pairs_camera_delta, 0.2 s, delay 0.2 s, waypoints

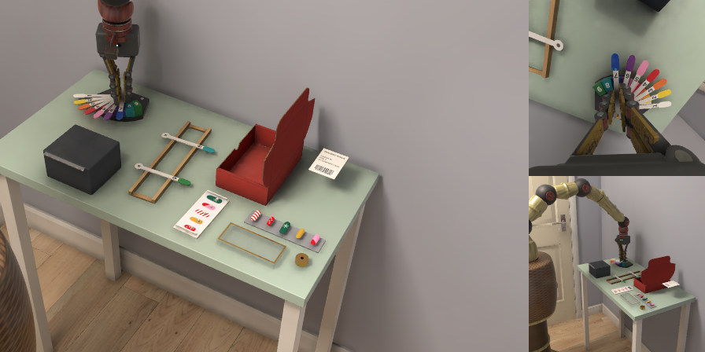R -339 -195 1681, -7 75 66, -100 -4 -7, 8. Camera 1043, 8 -75 -66

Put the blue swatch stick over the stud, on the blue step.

position x=+0 y=-1 z=+0 grip=+7
